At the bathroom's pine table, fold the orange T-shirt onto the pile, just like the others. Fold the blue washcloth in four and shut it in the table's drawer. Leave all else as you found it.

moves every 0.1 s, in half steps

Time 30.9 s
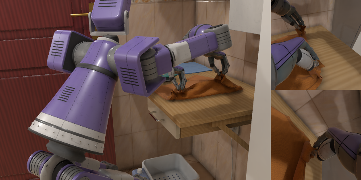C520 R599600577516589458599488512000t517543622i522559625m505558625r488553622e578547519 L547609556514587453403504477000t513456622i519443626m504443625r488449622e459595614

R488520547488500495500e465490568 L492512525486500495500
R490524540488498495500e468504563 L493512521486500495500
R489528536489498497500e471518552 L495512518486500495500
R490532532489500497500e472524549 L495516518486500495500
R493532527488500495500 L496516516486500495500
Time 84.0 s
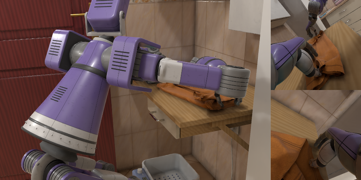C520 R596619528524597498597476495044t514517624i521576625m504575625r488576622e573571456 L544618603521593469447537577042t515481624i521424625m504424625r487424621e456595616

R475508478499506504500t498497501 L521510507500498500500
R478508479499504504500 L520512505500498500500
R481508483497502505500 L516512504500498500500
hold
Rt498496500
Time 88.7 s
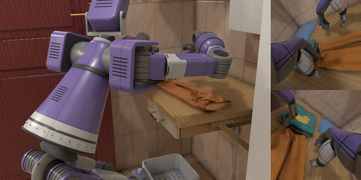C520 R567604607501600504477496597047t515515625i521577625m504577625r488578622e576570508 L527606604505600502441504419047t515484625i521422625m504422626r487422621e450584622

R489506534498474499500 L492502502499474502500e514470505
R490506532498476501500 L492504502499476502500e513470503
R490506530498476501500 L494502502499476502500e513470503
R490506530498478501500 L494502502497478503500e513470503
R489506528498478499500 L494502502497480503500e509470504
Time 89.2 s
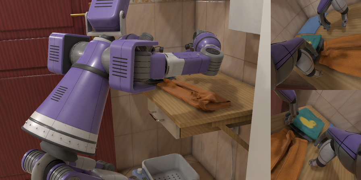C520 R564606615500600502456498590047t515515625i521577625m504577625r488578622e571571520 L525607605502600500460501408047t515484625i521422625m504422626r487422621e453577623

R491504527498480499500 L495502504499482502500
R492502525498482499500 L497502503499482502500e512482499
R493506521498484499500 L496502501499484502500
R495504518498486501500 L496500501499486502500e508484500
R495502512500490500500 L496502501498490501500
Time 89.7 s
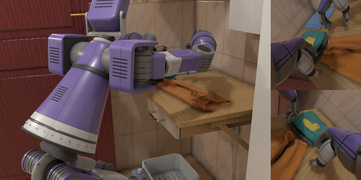C520 R562607621500600500443500582047t515515625i521577625m504577625r488578622e565570531 L524607605501600499474500403047t515484625i521422625m504422626r487422621e456572623

R498500507500496500500
L500500500
R500500500
hold
R501500498
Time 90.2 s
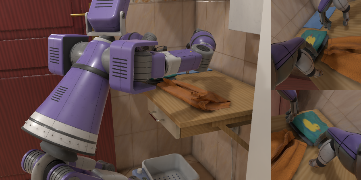C520 R562607621500600500442500582047t515515625i521577625m504577625r488578622e564569532 L524607605501600499475499403047t515484625i521422625m504422626r487422621e456572623

R503500497500502500500 L501500498 B500499502
R505500495 L503500495500502500500 B501498505
R506500490500502500500 L505500495 B501497507
R508500490500504500500 L507500494500504500500 B501497508
R509500487500504500500 L508500492500504500500 B502496510
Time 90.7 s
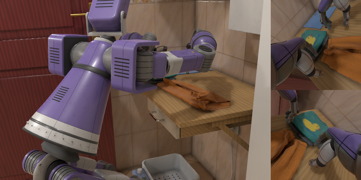C520 R562607621500600500442500582047t515515625i521577625m504577625r488578622e566570532 L524607605501600499475499403047t515484625i521422625m504422626r487422621e455572622

R510500485500504500500 L508500492500506500500 B502495512
R514502482500506500500 L510500491500506500500 B502494514
R515502479500508500500 L509500489500506500500 B502494516
R514500477500508500500 L511500487500506500500 B503493517
R514500477500506500500 L513500486500508500500 B503492519
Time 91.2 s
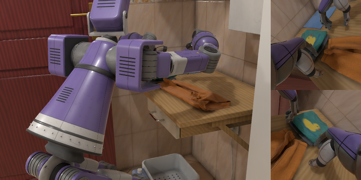C520 R562607621500600500443500582047t515515625i521577625m504577625r488578622e571571531 L524607605501600499475499403047t515484625i521422625m504422626r487422621e454572621

R518500476500508500500 L515500486500508500500 B503492520
R517500472500508500500e520496467 L514500484500508500500 B503491521
R519500472500508500500 L512500484500510500500 B504491522
R521500471501510502500 L514500484500510500500 B504491523
R521502471498510501500 L516502483500510500500 B504491523
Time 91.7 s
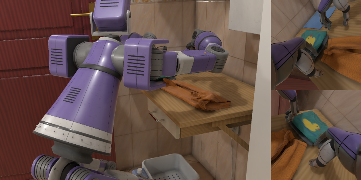C520 R563607621500600500443500582047t515515625i521577625m504577625r488578622e579571530 L524607605501600499475499403047t515484625i521422625m504422626r487422621e453572618

R519500470498510501500 L516500483500510500500 B504490524
R520500467500510500500 L516500483500510500500e513494496 B504490524
R522500467500510500500 L516500481500510500500e513492496 B504490525
R523500469500510500500 L516500481500508500500 B504490525
R521500469500508500500 L514500482500510500500 B504490525
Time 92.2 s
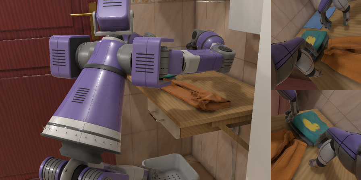C520 R562607621500600500443500582047t515515625i521577625m504577625r488578622e587571531 L524607605501600500475500403047t515484625i521422625m504422626r487422621e451571616

R521500469500508500500 L516500483500510500500 B503490524
R519500470500510500500 L516500483500510500500 B503490524
R519500470500510500500 L514500484500508500500 B504490523
R519500472500510500500 L514500484500508500500 B504491523
R520500474499508502500 L514500484500510500500 B504491522
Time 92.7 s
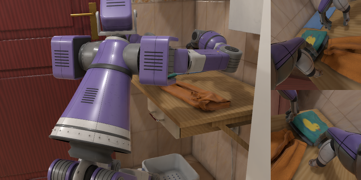C520 R562607621500600500443500582047t515515625i521577625m504577625r488578622e594572532 L524607605500600500475500403047t515484625i521422625m504422626r487422621e450571613

R518500474498508501500 L512500484500508500500 B503492521
R516498475500508500500 L513500486500508500500 B503492520
R516500477500506500500 L511500489500508500500 B503492518
R515500479500506500500 L509500489499506498500 B503493516
R514502482500506500500 L509500489500506500500 B502494515
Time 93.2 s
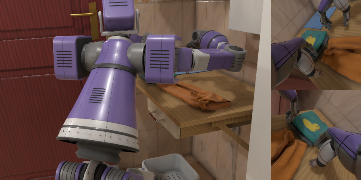C520 R563607621500600500442500582047t515515625i521577625m504577625r488578622e599572533 L524607606501600500475500403047t515484625i521422625m504422626r487422621e449571611

R510500485500506500500 L509500489500506500500 B502495514
R508498485500504500500 L508500492500504500500 B502495512
R509500489500504500500 L505500495500504500500 B502496510
R506500490 L505500495 B501497508
R504500493500502500500 L503500495500502500500 B500498505
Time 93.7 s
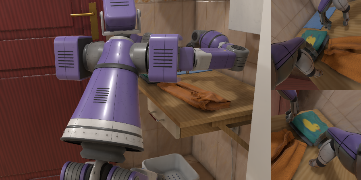C520 R562607621500600500442500582047t515515625i521577625m504577625r488578622e601571534 L524607606501600500475500403047t515484625i521422625m504422626r487422621e448571610

B500498503
R501500498 L501500498 B500499502
hold
hold
hold
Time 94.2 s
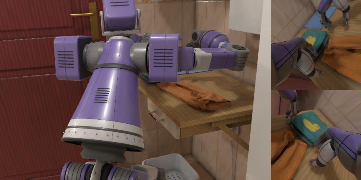C520 R562607621500600500442500582047t515515625i521577625m504577625r488578622e602571534 L524607605501600500475500403047t515484625i521422625m504422626r487422621e448571609

hold
R495506497500498500500t500501500i500499500m500499500r500499500 L505504503t500499500i500501500m500502500r500501500
R488510495500494500500t501504500i500498500r500498500 L507510504502502499500t500497500i500502500m500501500r500502500e501488502
R483514492501492502500t501510499i500495500m500497500 L512514505504504499500t501491499i500505500m500503500e502484501
R479516491501490502500t500503500i500499500m500499500 L514516506504506499500t500497500i500501500m500501500e504490499
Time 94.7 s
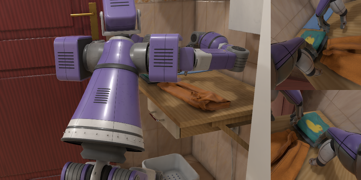C520 R559609620499600500439499579039t515521624i521574625m504575625r488576622e602572534 L526609606501600501474502404039t515479624i521426625m504424625r487424621e448570609

R479518491502490501500t500499500 L516516506504506499500t500501500e506496498
R479518493502490501500 L514518506504504499500
R481516493501492502500 L512516507504504499500
R486512494501494502500 L510512506
R491508496500496500500 L505506503
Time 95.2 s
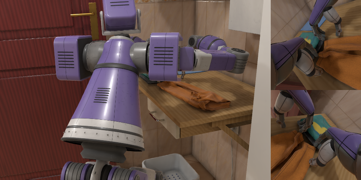C520 R555613618498600502433498574042t515518624i521576625m504576625r488576622e602574533 L529613608501600504470504405042t515482624i521424625m504424625r487424621e450570609

L502502501
hold
hold
R502504499 L502504499
R501510498 L502510499
R503514497 L504514499
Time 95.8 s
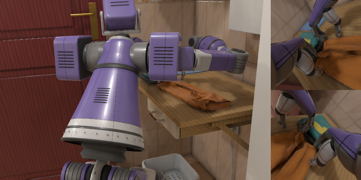C520 R555614618499600501433498574042t515518624i521576625m504576625r488576622e601575533 L529614608502600504470504405042t515482624i521424625m504424625r487424621e450571609

R501516498 L504516499499502502500
R503516497 L504516501
R503516495 L504516501
R501514496 L504514499
R501512498 L502512499
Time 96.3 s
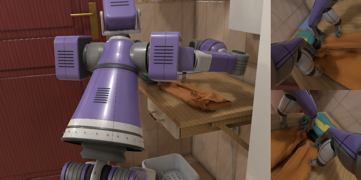C520 R555618617499600501433498574042t515518624i521576625m504576625r488576622e602576532 L530618608500600503469503405042t515482624i521424625m504424625r487424621e451573608

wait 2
L500500500
hold
R500502500
L500502500
R500506500 L500506500
R500506500 L500506500
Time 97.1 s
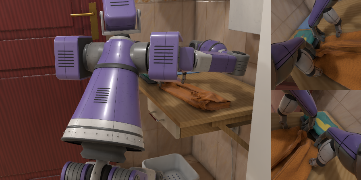C520 R555619617499600501433498574042t515518624i521576625m504575625r488576622e602577532 L531620608501600503469503405042t515482624i521424625m504424625r487424621e451574608

R500506500 L501506502
R500506500 L501506502
R500506500 L500506500
R500506500t500499500 L500506500
L500504500498500501500
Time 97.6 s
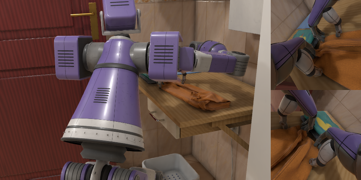C520 R555620617499600501433498574042t515518624i521576625m504575625r488576622e602577532 L531621608501600504469504405042t515482624i521425625m504424625r487424621e451575608

hold
R500506500
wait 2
Rt500503500i500498500m500499500r500495500 Lt500497500i500501500m500501500r500505500
Rt501511498i500494499m500497499r500494500 L500504500t501491499i500504500m500503500r500506500
Rt501518497i500491499m501495499 L500506500t501485497i500507499m500505499
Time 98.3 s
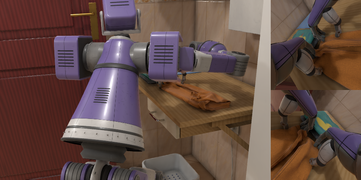C520 R555620617499600501433498574035t515523624i521572625m504574625r488571622e602577532 L531621608501600503469503405036t515477624i521426625m504426625r487429621e451575608

Rt501518496i500490498m501495499r500497500 Lt501487497i500508499m500505499r500503500
Rt501509498i500494499m500496500r500497500 Lt500494499r500503500
R500506500t500501500i500497500r500495500 Lt500501501i500503500m500502500r500504500
Rt500495502i500500501 Lt499504501
Rt500495502i500501501r500496500 L500506500t499504501r500503500
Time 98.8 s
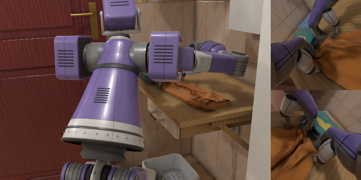C520 R555621617498600502433498574019t516533622i521566624m504569624r488566622e602577532 L531621608501600503469503405024t515470623i521431624m504431625r487434621e451575608

R502506499500500500500t500495502m500499501 Li500500501
Rr500498500 Lt500502501
Rt499496501r500499500 Lt500502501i500499501
Rt499494501i500503500m500501500r500503500 Lt500503500i500498500m500499500r500497500
R500506500t499492501i500505501m500503500r500507500 Lt500504500i500497500m500498500r500494500
Rt499491501i500505501m500504500r500508500 Lt500504500r500494500
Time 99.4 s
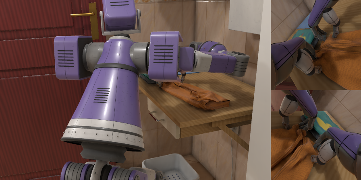C520 R555621617498600502433497574025t515528623i521568625m504570625r488568622e602577532 L531621608501600503469503405030t515475624i521431624m504430625r487431621e451575608

Rt500491501i500505501 L500504500i500497501
Rt500492501m500502500 Li500497501
Rt500500501i501500500m500499500r500495500 L500506500t500497500i500498501r500504500
Rt501507500i500496500m500497500r500493500 Lt501489499i500503500m500502500
Rt501514497i500492498m500495499 Lt502482496i500507499m500504499
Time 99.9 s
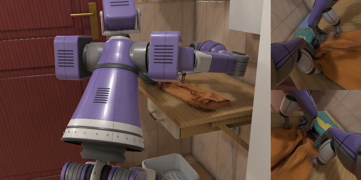C520 R555621617499600502433498574027t515527624i521568625m504570625r488566622e602577532 L531621608501600503469503405025t515471624i521432625m504430625r487432621e451575608

Rt502518495i499490498m500495499 Lt502482495i500509498m500506499r500503500
R500506500t502517495i500490498m500495499r500498500 Lt501485495i500510498m500506499r500503500
Rt501509498i500494499 Lt500494499i500506499r500504500
Rt500502500i500496499r500497500 Lt499501501i500502500
R502506499t499498501i500498500r500497500 Lt499504502i500501501m500501501r500503500
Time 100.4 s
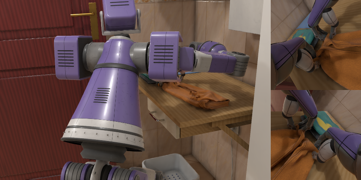C520 R555621617498600502433497574008t516540621i521562624m504565624r488563622e602577532 L531621608501600503469503405006t516459621i521439624m504436624r487437621e451575608

Rt499496501i500499500r500497500 Lt499505502i500500501r500503500
R502506499t499495502i500500501m500500501 Lt499505502i500499501m500500501
Lt500504501
Rt500495502i500501501r500502500 Lt500505501i500498500m500499500r500498500
Rt500495502i500502501m500501501 Lt500506501i500499501m500501500
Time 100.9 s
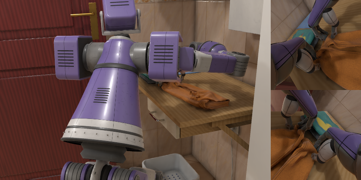C520 R555621617498600502433497574013t515535623i521562625m504565625r488562622e602577532 L531621608501600503469503405014t515466623i521438624m504436625r487438621e451575608

Rt500502500i500498500m500499500r500498500 Li500498501
Rt501509497i500494498m500497499 L500506500t500499500m500501500r500502500
Rt501510497m500496499 Lt501492499i500501500m500501500
Rt500506499i500496499r500498500 Lt501486497i500504499m500502499
Rt500501500i500498500m500499500 Lt501489497m500503499r500502500
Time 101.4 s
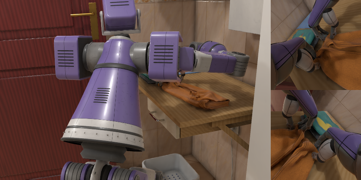C520 R555621617498600502433497574007t516539622i521560624m504562624r488559622e602577532 L531621608501600503469503405006t516460622i521439624m504438624r487440621e451575608

Rt501507498i499495499m500498499 Lt501487495i500507498m500505498r500502500
Rt501512496i499492498m500496499r500499500 Li500507498r500502500
Rt502515494i499490496m500495498 Lt501488495i500509498m501504499
Rt502515494i500489496r500499500 Lt501487495i500509497m501504499r500501500
Rt502515494m501496499r500499500
Rr500499500 Lt501486494i499509497m500505498r500501500
L499504498r500501500
Rt502515494m500496499r500499500
Rt502516494 L500506500i500510497
Ri499489496r500499500 Lr500501500
Ri499488496 Lt501486494
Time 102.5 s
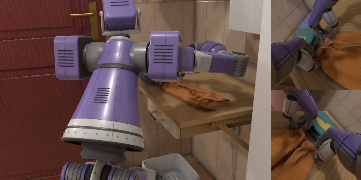C520 R555621617498600502433497574003t516541623i521559625m504559624r488556622e602577531 L531621608501600503469503405002t517458622i521441624m504440624r488443621e451575608

Rt502516493m500495498r500499500
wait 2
R502498499501500502500 L498498499502500499500
R502488499504500505500 L495488497506500498500
R502478501506500507500i499487496 L495478497508500498500t501485494m500505499
R501470502508500506500 L496472499508500498500
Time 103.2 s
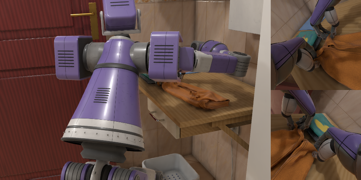C520 R556618617495600505433493574003t515541623i521559625m504559624r488555622e602577530 L530618608502600507470508405002t517458622i521441624m504441624r488444621e451574608

R501468504508500506500t502517493r500499500 L494468502510498497500
R502468506508500508500m500495498 L494466502512498497500i499511497m500506498r500501500
R502464508509502510500 L495464504512498497500
R500462506511502509500i500487495r500499500 L493462504512498497500t501484493
R498460507511502509500m500494498 L491460507513498496500i499512496m501506498r500501500e497472503
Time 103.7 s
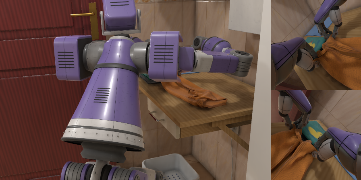C520 R555608619488598514435481573003t515541623i521558625m504559624r488554622e603576528 L528608609505598517472518406002t516458622i521441625m504442625r488445621e450570609

R498458509511504509500 L491458507513498496500e499468502
R499456511511504509500 L491456507513496496500e499458502
R497458511511504511500t502518493 L492458508513496496500t501483493r500501500e498450501
R494458516513502511500 L490458515516496498500e496454499
R493460521513502511500 L489460520518496497500e492468500
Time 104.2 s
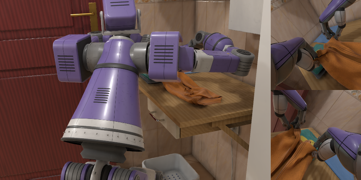C520 R554596623479595525439467572002t516541623i522559625m503559625r488553622e604575526 L526597613508595531476532409002t516458622i520441625m504442625r488446621e449559609

R492460523513504511500i498486495 L489460520518494497500m500507497e495460497
R494460522514504513500r500499500 L491460521517494495500t501483493i500513495e495448495
R493460521514504513500 L491458521517496495500
R491466521513504511500t502518492 L489464520516496498500r500501500
R492462523513504509500 L489462522516496498500
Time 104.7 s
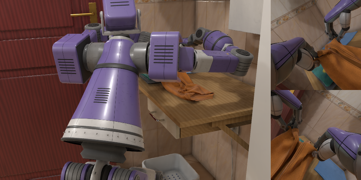C520 R552586629471588537446453569002t515542623i520559626m503559625r488553622e603575528 L523586619510588546481547414001t516457623i521441625m504442625r488446621e447549609

R492466523511504509500 L490466524513496496500
R490472525508504506500 L489472526510494497500
R488478530505504503500 L488476530506494498500
R486482531502504501500 L488480530504494499500e483486498
R489482528502504501500 L489482528e483488498
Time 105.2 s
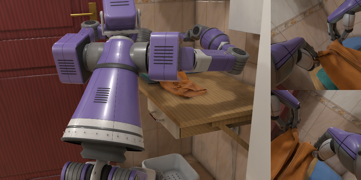C520 R549579637469585543450447569002t515542623i520559626m503559625r488552622e601575534 L520579626509585552486553416001t516457623i521441625m504441625r488447621e443546608

R490484525502504501500e495496514 L492484525502496499500e487490499
R490486524e493492521 L492486523502496499500
R491486521501502502500 L491488521502496499500
R493486519502504501500 L493488519502496499500
L496494509
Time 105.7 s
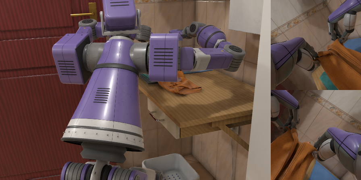C520 R547576642469584545453445569002t515542623i520559626m503559625r488552622e599573540 L518575632507584554489554417001t516457623i521441625m504441625r488447621e440544608

hold
L500500500
hold
L500500500
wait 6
R493504506498500499500 L493504506
R487508512 L487508512498500501500
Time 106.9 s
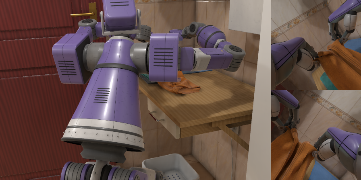C520 R546576643470584545453446570002t515542623i520559626m503559625r488552622e599573540 L518576632507584554489554417001t516457623i521441625m504442625r488447621e439544608

R480512516498502499500 L480512516
R478512519498504499500 L478514519498500501500
R477514521497504497500 L476516519498500501500
R475518523497504497500 L473518522496500501500
R478522525497502497500 L476522525494500502500e469508500
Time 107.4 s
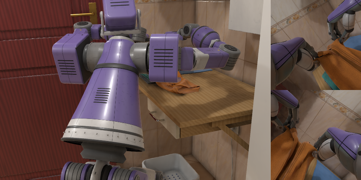C520 R541580648472586543453449572002t515542623i520559626m503559625r488552622e596573546 L512579637507585552489552415001t516458623i521441625m504442625r488447621e432547609

R483526528495500497500 L483524530494500500500e473506499
R486528531495500495500 L486526533494500500500
R485528535495500495500 L485530535492500500500
R485530535493500496500 L485530535492500500500
R485532535493502496500 L485532535492500500500t501482492
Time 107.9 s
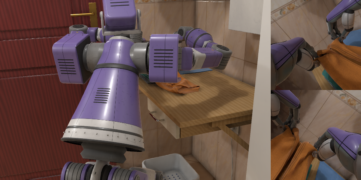C520 R537587656475589538452455575002t515542623i520559626m503559625r488552622e589574555 L508587646506589546488546412001t516458623i521441625m504442625r488447621e426551609

R490534532490502492500i500485494 L490534532488500501500
R495540528487500491500 L496538530484500502500
R499540525487500491500 L499540527484500502500
R499542525487500491500m501493497 L501542527484500502500e501514502
R499538525487500491500 L501540525484500502500e502510501
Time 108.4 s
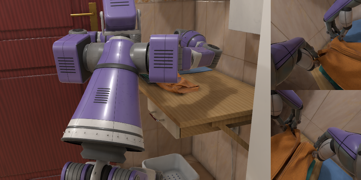C520 R535598663482594528449467579002t515542623i522559626m504559625r488552622e581575563 L507598653504594533488533407001t516458623i521441625m504442625r488447621e426555609

R498536523487500491500 L500534523486500502500e509508502
R501532520487500491500 L503532520486500502500
R504528515489502491500 L504528515485500500500
R503524512489502491500 L506524513485500500500
R503522510490500492500 L505522511488502501500
